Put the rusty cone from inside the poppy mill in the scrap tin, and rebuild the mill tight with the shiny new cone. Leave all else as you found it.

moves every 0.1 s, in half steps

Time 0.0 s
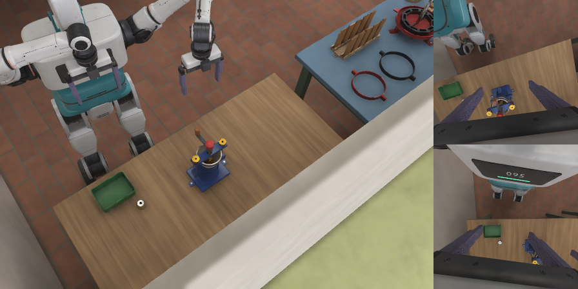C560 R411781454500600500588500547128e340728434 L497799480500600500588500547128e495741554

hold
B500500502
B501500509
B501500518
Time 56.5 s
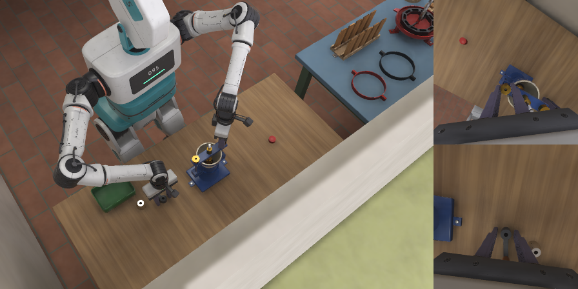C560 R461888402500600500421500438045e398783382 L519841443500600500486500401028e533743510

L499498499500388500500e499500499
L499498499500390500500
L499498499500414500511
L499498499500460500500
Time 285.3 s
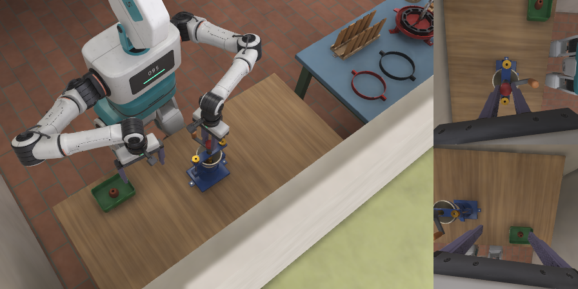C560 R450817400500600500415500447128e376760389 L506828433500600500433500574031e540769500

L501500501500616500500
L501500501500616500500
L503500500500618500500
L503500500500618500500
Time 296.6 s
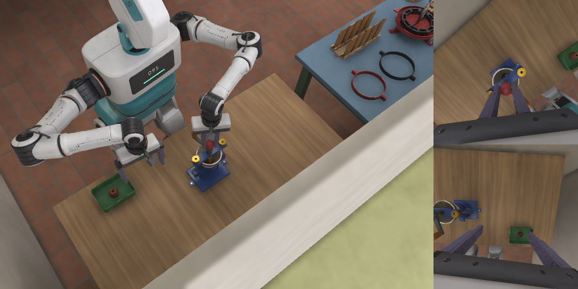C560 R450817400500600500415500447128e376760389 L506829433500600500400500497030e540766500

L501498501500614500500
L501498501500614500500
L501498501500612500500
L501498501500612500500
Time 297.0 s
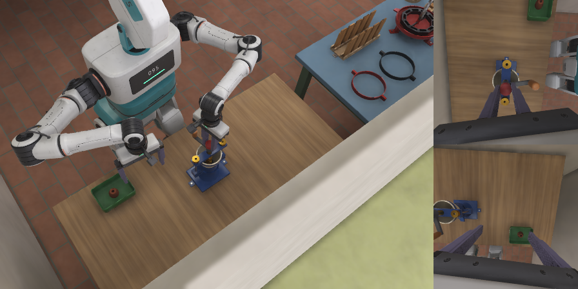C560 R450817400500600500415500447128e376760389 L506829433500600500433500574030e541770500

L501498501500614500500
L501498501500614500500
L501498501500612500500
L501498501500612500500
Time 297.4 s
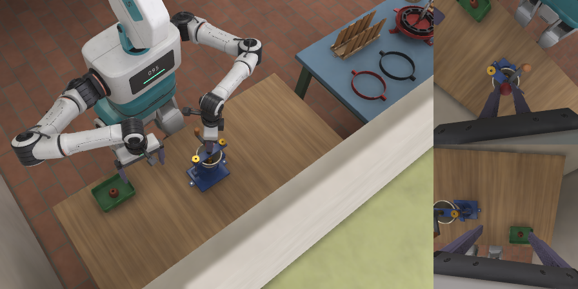C560 R450817400500600500415500447128e376760389 L506829433500600500512500599030e541773499

L501498501500612500500e500502500
L501498501500598500500
L501498501500580500500
L500498500500562500500
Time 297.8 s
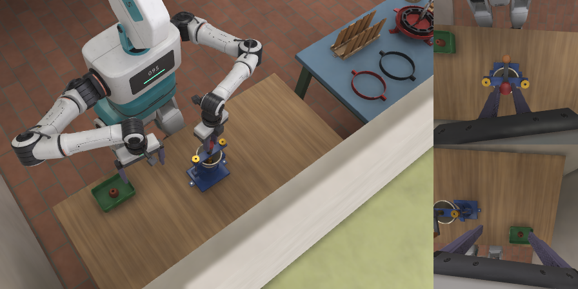C560 R450817400500600500415500447128e376760389 L506829433500600499570501571031e541774499

L499498501501546499500
L500498503501528499500
hold
hold
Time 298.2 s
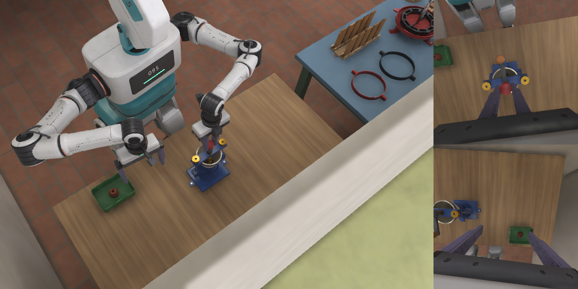C560 R450817400500600500415500447128e376760389 L506829433500600500580500560031e541775499

L500498503500502500516
hold
hold
hold
L500498500
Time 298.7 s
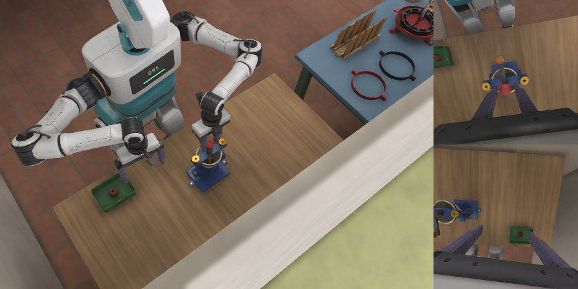C560 R450817400500600500415500447128e376760389 L507828433500600500581500559047e541775499

L499486499
L500470500501500501503
L504456507e496460510
L516450516500496500510e501452521
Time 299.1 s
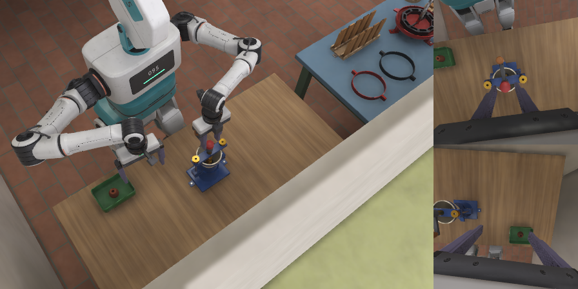C560 R450817400500600500415500447128e376760389 L507823433500600500581500559050e540770499

L537456534499488499500e517468540
L554468551500484500514e530478561
L565478562500480500500e536484572
L568486568500476500515e536494575
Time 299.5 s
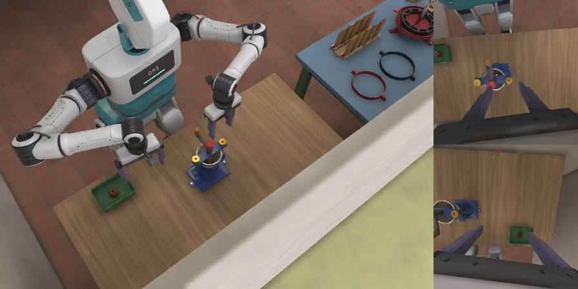C560 R450817400500600500415500447128e376760389 L518815444500600499573500568074e546764512

L571490568501474501500e531502576
L571492568501472501516e524496578
L571494568503472500500e519494578
L571494568501474499513
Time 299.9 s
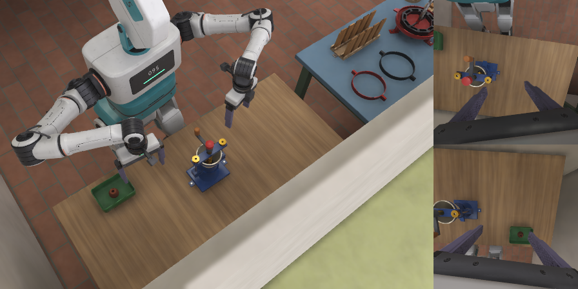C560 R450817400500600500415500447128e376760389 L533813459500600500558501582105e552764530

L571498568501474499500
L570502566500476500508
L564508561500480500500
L552516552501486499500
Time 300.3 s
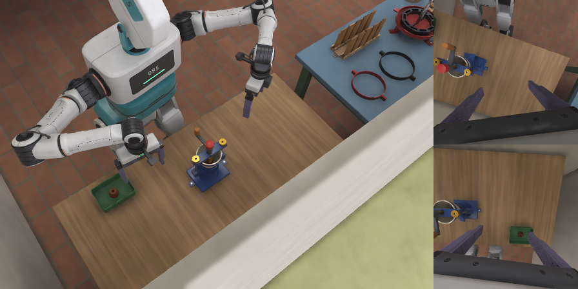C560 R450817400500600500415500447128e376760389 L549813473500600499542501591126e554768546

L534520534501490499500
L517520514
L507512504
L501504501
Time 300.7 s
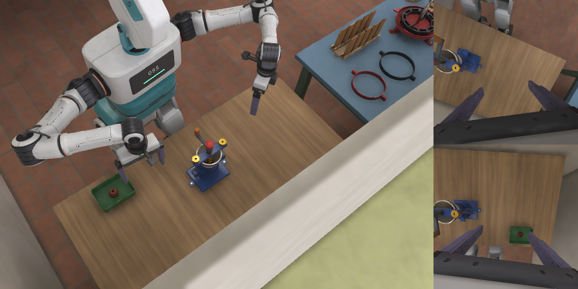C560 R450817400500600500415500447128e376760389 L554817478500600499538500592126e555770551

hold
hold
hold
hold
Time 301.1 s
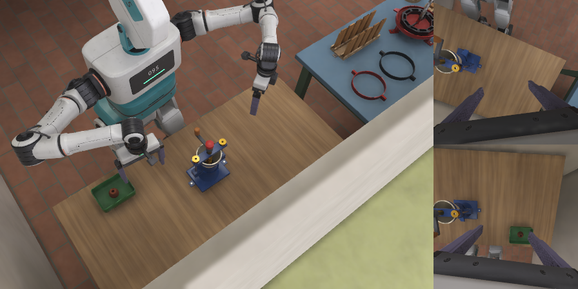C560 R450817400500600500415500447128e376760389 L554817478500600500538500592126e555770551

hold
hold
hold
hold
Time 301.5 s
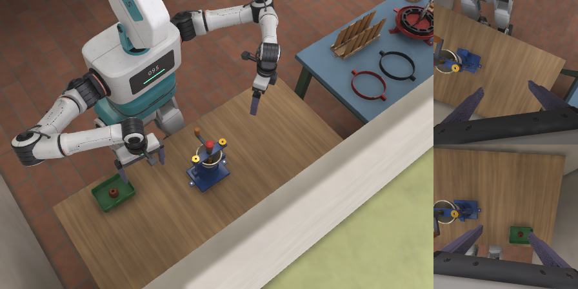C560 R450817400500600500415500447128e376760389 L554817478500600500538500592126e555770551

done
